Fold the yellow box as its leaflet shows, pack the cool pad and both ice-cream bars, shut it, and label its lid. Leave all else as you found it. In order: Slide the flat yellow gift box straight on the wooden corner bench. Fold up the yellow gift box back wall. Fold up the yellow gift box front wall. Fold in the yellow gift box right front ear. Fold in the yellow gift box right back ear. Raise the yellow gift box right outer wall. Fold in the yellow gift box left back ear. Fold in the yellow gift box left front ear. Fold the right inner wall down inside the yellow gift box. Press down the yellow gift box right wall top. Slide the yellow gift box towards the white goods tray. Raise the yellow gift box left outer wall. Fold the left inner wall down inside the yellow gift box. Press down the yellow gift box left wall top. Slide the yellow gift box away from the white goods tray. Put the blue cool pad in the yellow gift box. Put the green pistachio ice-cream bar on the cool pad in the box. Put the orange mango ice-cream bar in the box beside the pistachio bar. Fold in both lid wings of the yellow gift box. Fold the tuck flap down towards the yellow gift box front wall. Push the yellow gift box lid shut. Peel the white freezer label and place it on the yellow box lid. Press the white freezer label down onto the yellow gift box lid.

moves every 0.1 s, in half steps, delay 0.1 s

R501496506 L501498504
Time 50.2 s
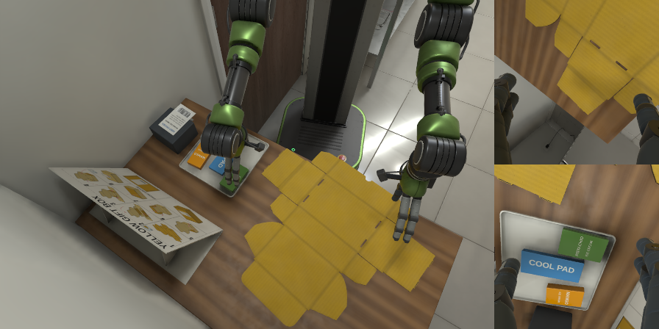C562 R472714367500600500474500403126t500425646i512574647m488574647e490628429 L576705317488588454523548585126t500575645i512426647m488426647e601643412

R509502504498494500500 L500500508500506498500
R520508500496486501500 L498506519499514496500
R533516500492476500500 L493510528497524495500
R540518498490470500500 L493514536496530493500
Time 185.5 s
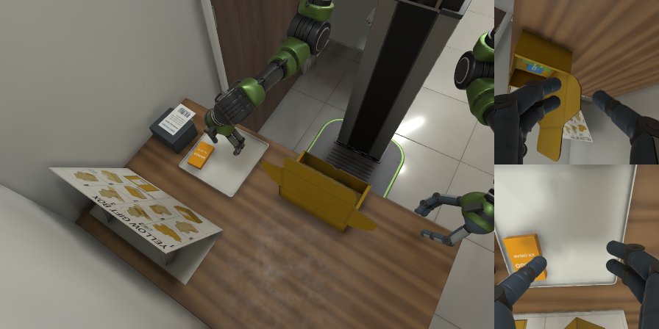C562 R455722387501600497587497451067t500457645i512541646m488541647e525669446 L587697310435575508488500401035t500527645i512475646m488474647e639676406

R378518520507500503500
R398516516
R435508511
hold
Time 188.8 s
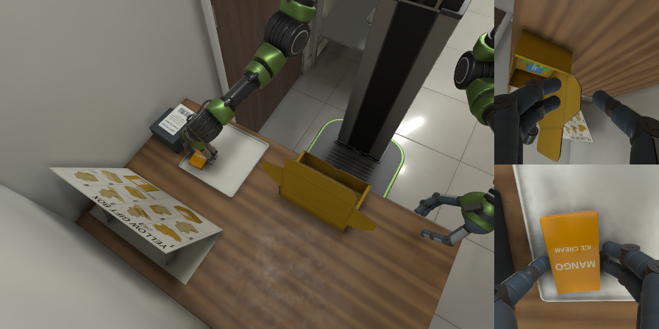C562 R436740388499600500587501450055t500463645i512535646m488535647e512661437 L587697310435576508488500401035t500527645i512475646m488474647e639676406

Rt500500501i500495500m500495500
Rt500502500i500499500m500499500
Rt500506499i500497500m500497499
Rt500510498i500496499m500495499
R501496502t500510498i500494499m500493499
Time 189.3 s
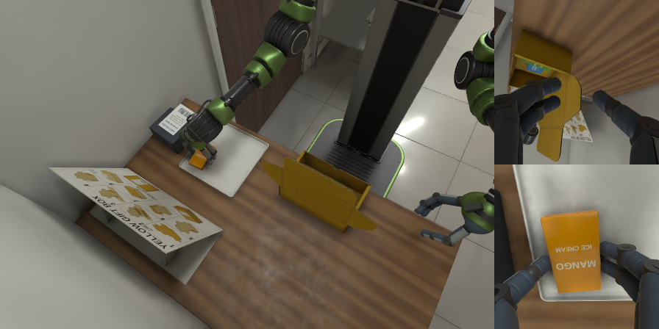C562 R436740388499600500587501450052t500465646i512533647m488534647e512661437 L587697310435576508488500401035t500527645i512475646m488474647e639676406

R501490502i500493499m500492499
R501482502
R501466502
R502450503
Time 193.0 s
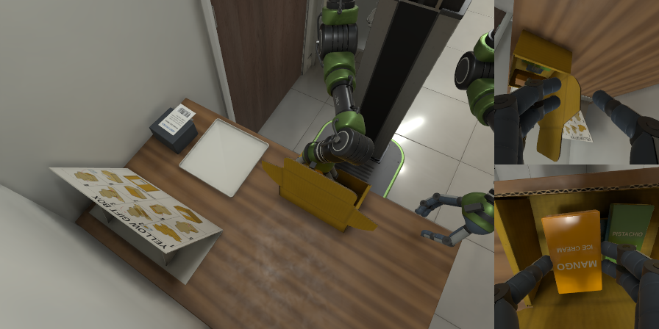C562 R528727354499600497583499445050t500466645i512533647m488533647e547667433 L587697309435576508488500401035t500527645i512475646m488474647e639676406

R498558501506506498500
R499544503
R499532503
R499520503t500504499i500496499m500496499
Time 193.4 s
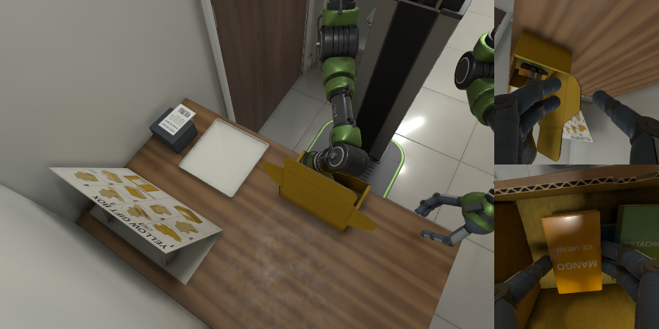C562 R528736354500600500582500442050t500466645i512533647m488533647e546666430 L587697310435575508488500401035t500527645i512475646m488474647e639676406

R499510503500500500500t500501500i500499500m500499500
Rt500499500i500502500m500502500
Rt500498500i500503500m500503500
Rt500497500i500504500m500504500
Rt500497500
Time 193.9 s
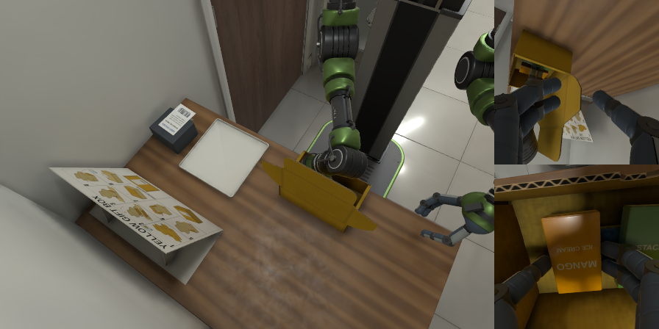C562 R528737354500600500582500442055t500463645i512535647m488535647e546666429 L587697310435575508488500401035t500527645i512475646m488474647e639676406

Rt500498500m500503500
Rm500503500
Rm500503500
hold
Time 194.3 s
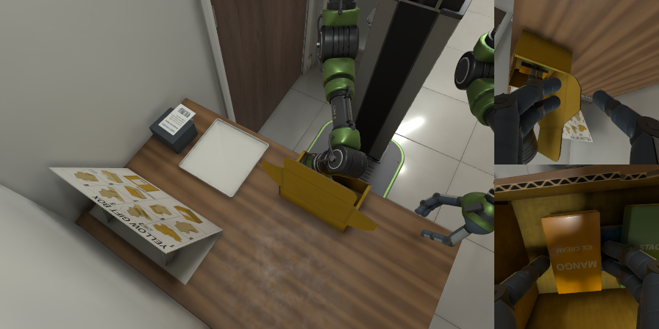C562 R528737354500600500582500442059t500461645i512537647m488538647e546666429 L587697310435575508488500401035t500527645i512475646m488474647e639676406

R499496503
R499492503m500500501
R499478503i500501500m500499500
R499460503498498501500m500499500
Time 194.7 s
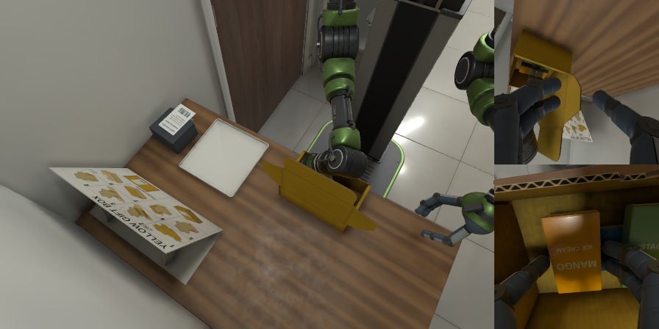C562 R528737354500600500582500442060t500461645i512537647m488539647e546666430 L587697310435575508488500401035t500527645i512475646m488474647e639676406

R499438503494496502500
R501420504489492502500
R501412504487490502500
R502418506487490502500
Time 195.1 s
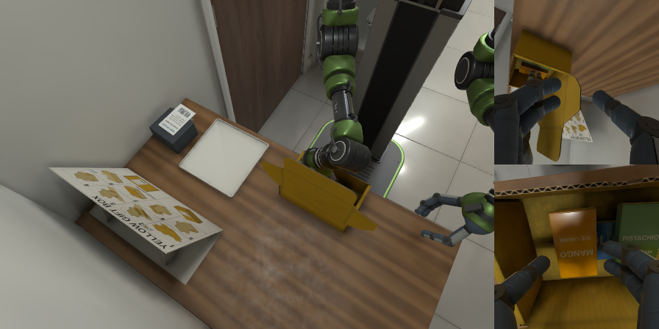C562 R528727354499600496583499445060t500461645i512538647m488538647e547668434 L587697309435575508488500401035t500527645i512475646m488474647e639676406

R497434509489488498500
R488452515492484491500
R480464523492478484500t500502500i500498500m500498500
R471466532491472477500t500506500i500496500m500496500
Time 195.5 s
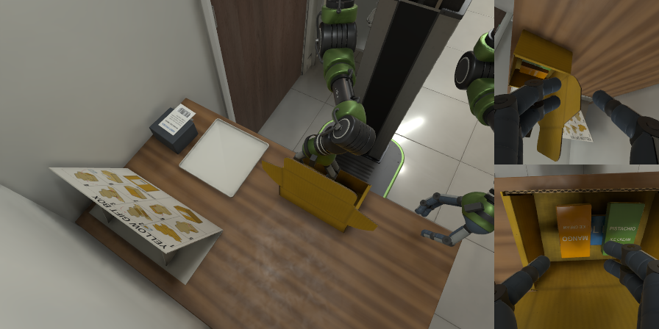C562 R527716355502599490587494452060t500461645i512538647m488538647e546670439 L587697310435575508488500401035t500527645i512475646m488474647e639676406

R465464538489468473500t500502500i500499500m500499500
R464462539486466473500m500499500
R465462541483466475500t500502500i500498500m500498500
R465462541481466479500t500506499i500495499m500495499
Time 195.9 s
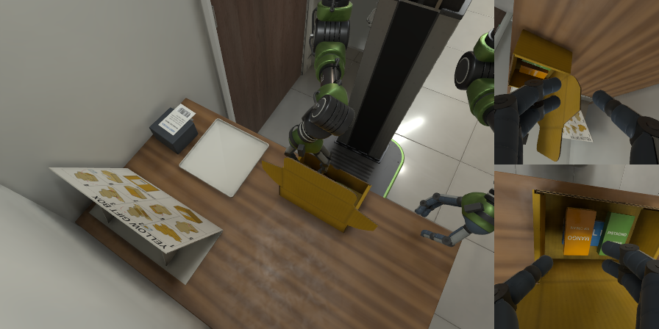C562 R522710361519597486592478469055t500464645i512536647m488536647e543673447 L587697310435575508488500401035t500527645i512475646m488474647e639676406

R463462537479466483500t500501500i500499500m500498500
R458462534475466485500i500499500
R451462528472464487500t500501500i500499500m500499500
R446462524470464491500t500505500i500496500m500496500
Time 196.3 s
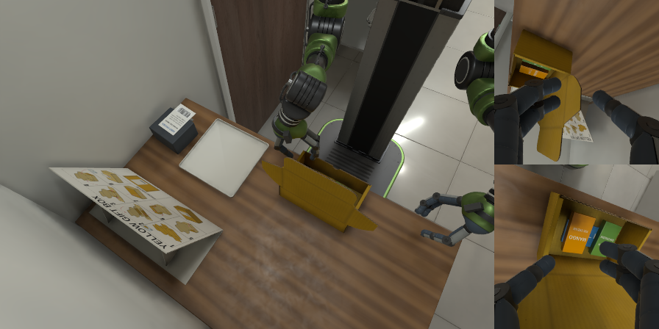C562 R516704366532592479593466491050t500466645i512534646m488534647e541674455 L587697310435575508488500401035t500527645i512475646m488474647e639676406

R444460521468466495500t500501500i500499500m500498500
R443460519467468501500t500504500i500496500m500496500
R445460518465470505500t500500501i500499500m500499500
R445460518464472508500t500504500i500497500m500497500
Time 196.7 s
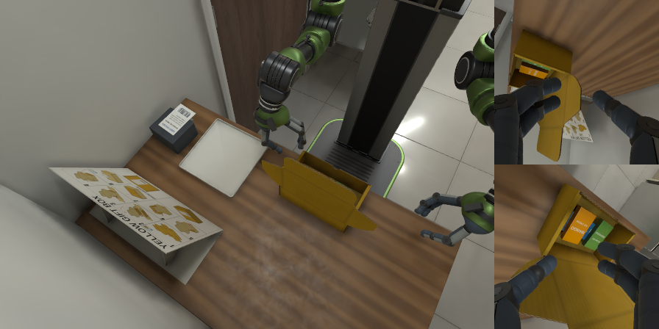C562 R507698369540587470592464516043t500470645i512531646m488530647e540675460 L587697310435575508488500401035t500527645i512475646m488474647e639676406

R445466515462474511500t500499500i500500501m500499500 L491498504
R445476508462478516500t500499500i500499500 L472498505500502500500
R447492497461480521500t500501500m500499500 L446498505
R449510486462484523500t500505499i500497499m500496499 L420496506500504500500
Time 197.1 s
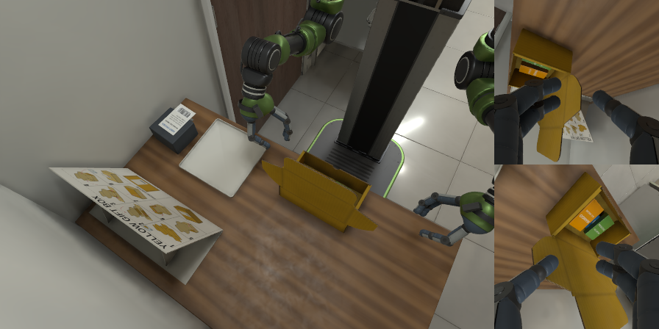C562 R498692371539582458590475536042t500470645i512530647m488529647e541676464 L584697310435576508488500401035t500527645i512475646m488474647e638676405

R454522478464486525500t500503500i500497500m500496500 L411496507
R460524477468492524500i500498500m500498500 L415496507498504501500
R472520483476496519500t500504499i500495499m500496499 L438496506
R484510491486498512500t500501500i500499500m500499500 L465498505
